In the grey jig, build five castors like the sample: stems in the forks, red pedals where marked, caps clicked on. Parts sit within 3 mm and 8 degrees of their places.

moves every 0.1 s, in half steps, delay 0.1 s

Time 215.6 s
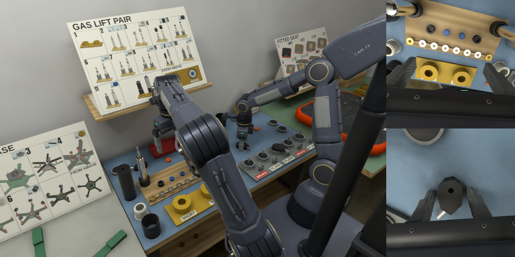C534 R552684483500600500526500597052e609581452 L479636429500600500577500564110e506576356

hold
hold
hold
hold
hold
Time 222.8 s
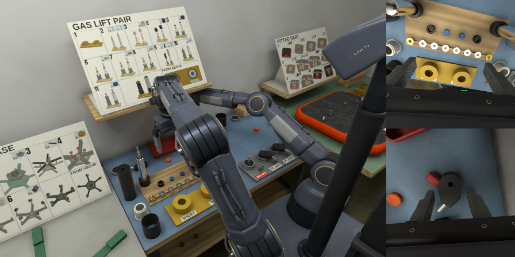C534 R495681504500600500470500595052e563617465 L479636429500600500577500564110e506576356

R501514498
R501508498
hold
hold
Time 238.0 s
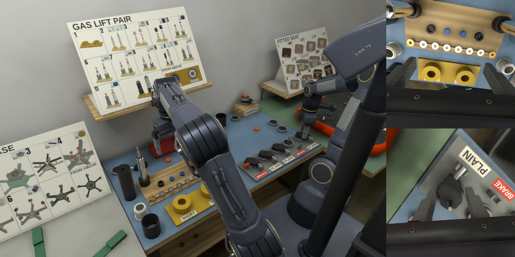C534 R625671491500600500480500402048e640574423 L478641428502600496584500554110e504577357

R493450507500484500500 L493572473485560494500
R488470516498468499500 L492574474482560494460
R483480527498452499500 L489574475481560496460
R479482532500442500500 L487572481480560498460
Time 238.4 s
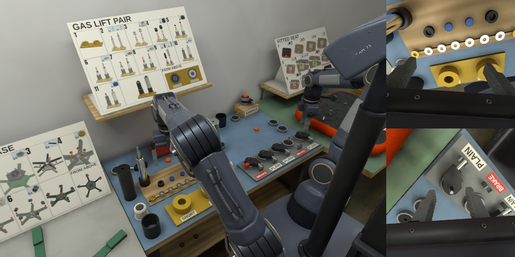C534 R624662493500600500491500400048e641574423 L477654423503599485598500520110e501579360

R478480534500438500500 L481564489480560500500
R477480535500436500500 L473556503478558504500
R477482535500436500500 L456544523475556507460
R477482535502436501500 L442530539475554511469
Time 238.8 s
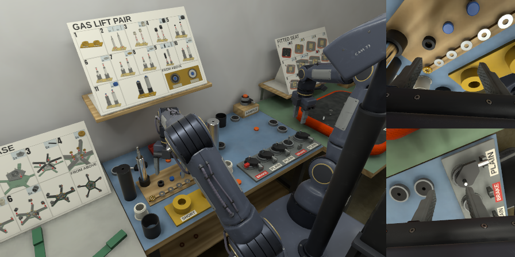C534 R618658502500600500541499409048e634574431 L471670422491594468596500471075e496586373

R478482534502436501500 L430516553477548511500
R478482534500436500500 L421508561482544512500
R477484535500436500500 L414506564489536509500
R477482535500436500500 L414506564495530506500
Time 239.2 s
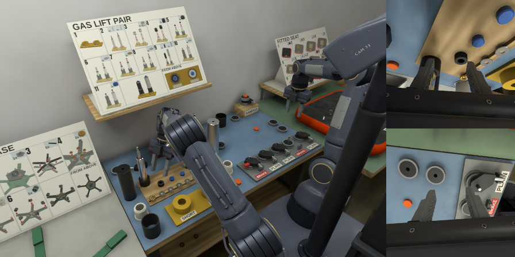C534 R614654510500600500578500437048e630575437 L456673434471587461580499440052e493597388

R478482534500436500500 L416508558500524503500
R478482534500436500500 L423510553503520500500
R477482535500436500500 L436510540506514499500
R478482534500438500500 L457508526506510499500
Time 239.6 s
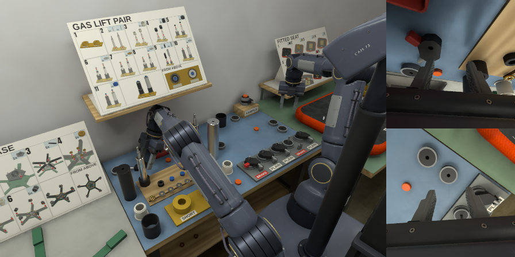C534 R609651518500600500598500480048e625577443 L440676447465587465569498427052e489609397

R478482534502436501500 L476502512
R478482534502436501500
R478482534500436500500
R481484530500444500500
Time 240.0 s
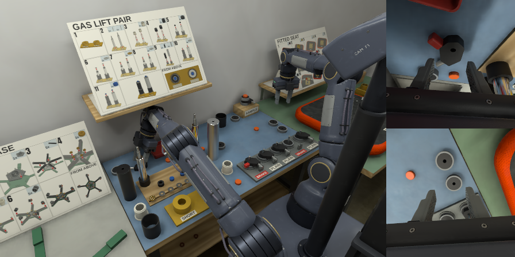C534 R604647525500600500596500527048e621580450 L435677450464588468566500425052e489611398

R482488524500456500500
R488490516502468501500
R495494506503482500500
hold
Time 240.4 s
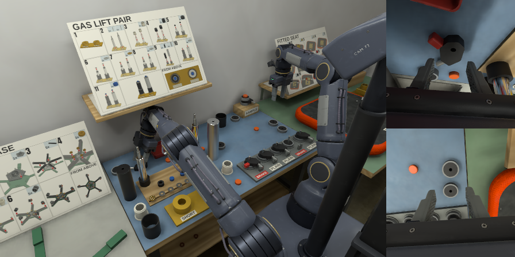C534 R601645530500600500584500554048e619582454 L435677450464588468566500425052e489611398

R498498499500500500500
R500498497
hold
hold
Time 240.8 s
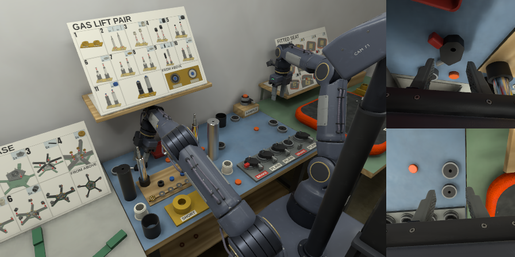C534 R601645530500600500584500555048e619582454 L435677450464588468566500425052e489611398

hold
L500498497
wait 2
L500508497
L502520497500498500500
L502526497
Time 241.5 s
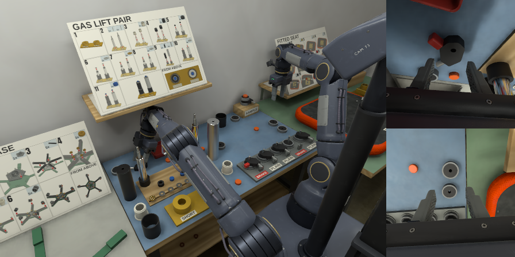C534 R601645530500600500584500555048e619582454 L435679449464588468567500426052e488611398

L501520498
L500512497
L500508497500500500474
hold
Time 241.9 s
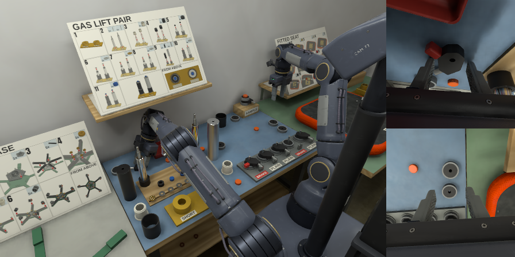C534 R601645530500600500584500555048e619582454 L435682449465588468567500426052e488613399

hold
hold
hold
hold
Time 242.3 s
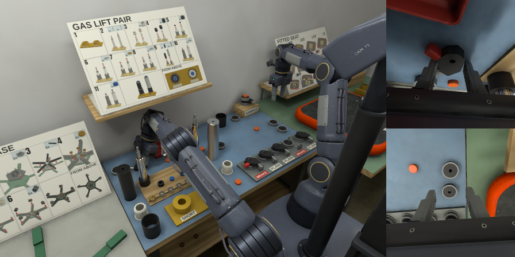C534 R601645530500600500584500555048e619582454 L435682449465588467567500426036e488613399

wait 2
L501496498
L502484497
L510470493
L534464480500502500500
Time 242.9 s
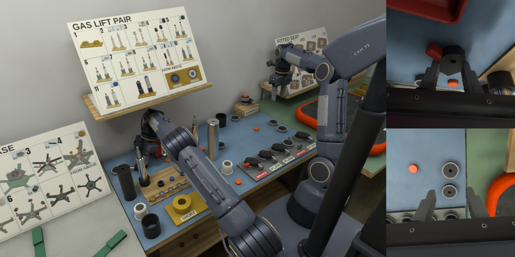C534 R601645530500600500584500555048e619582454 L436680449465588467567500426034e488611398

L560464464
L580468454501500498500
L591472452502496497500
L596476453504492495500
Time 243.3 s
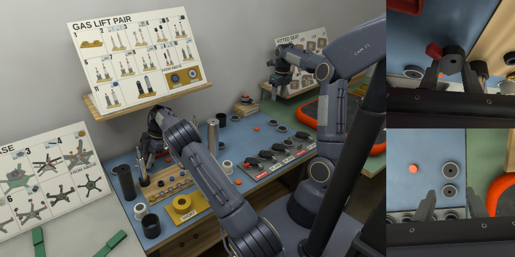C534 R601645530500600500584500555048e619582454 L449674442464588468567500425034e493596388

L596478456505488494500
L594480459506482492500
L599482463509474491500
L603482471510466490500
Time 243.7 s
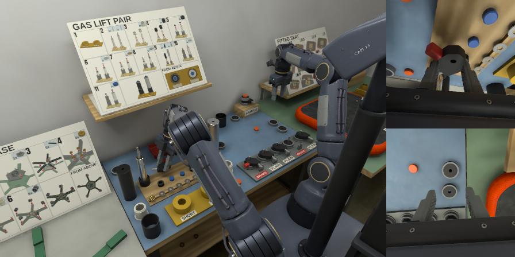C534 R601645530500600500584500555048e619582454 L466670434470590469572501431034e498588380

L610482478513460489500
L611484489511456491500
L610486501510454493500
L611488511509454494500
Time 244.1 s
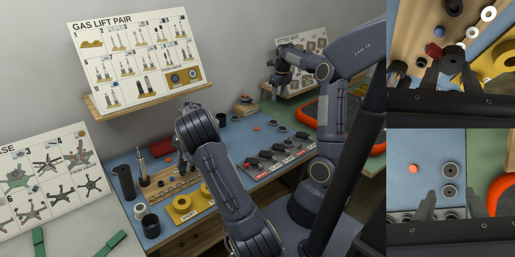C534 R601645530500600500584500555048e619582454 L491666429485594471590501457034e505581373

L612488519507454497500
L611488528504454498500
L610490535501454498500
L606492537498454499500
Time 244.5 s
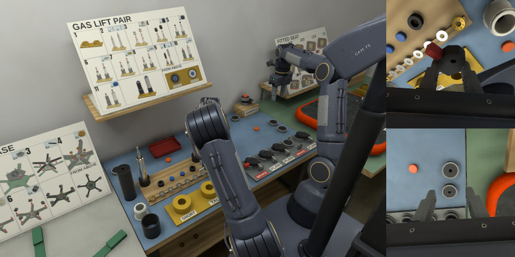C534 R601645530500600500584500555048e619582454 L515664434497596472599500489034e511580378

L604492541498456499500
L604492543498456499500
L603492542497456498500
L603492545497456498500
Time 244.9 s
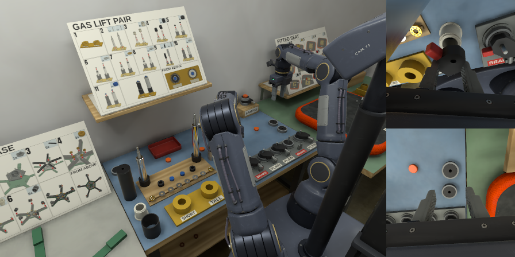C534 R601645530500600500584500555048e619582454 L538662442506595470598501522034e520583388

L599494547497456498500
L599494547497456498500
L601494548498456496500
L599496547496456495500
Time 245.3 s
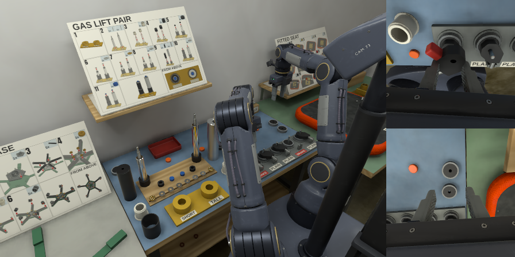C534 R601645530500600500584500555048e619582454 L559661453517594471585501552034e530588397

L600498550496454495500
L599500551495454494500
L599500551496454492500
L597502553496454492500
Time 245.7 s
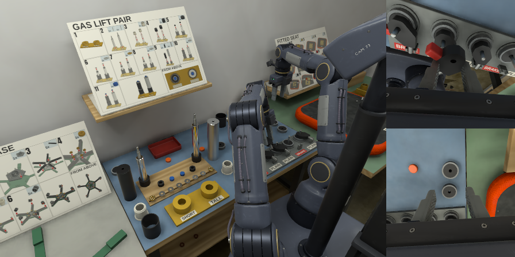C534 R601645530500600500584500555048e619582454 L581661463529592475564501577034e541595405

L597504553497452490500
L596508552498454489500
L590508550500456490500
L570508540500466493500
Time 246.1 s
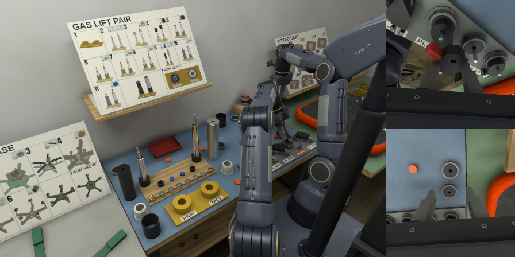C534 R601645530500600500584500555048e619582454 L599662473541590482538501592034e548601410

L549506528499476494500
L522502514501488496500
L506500505
hold
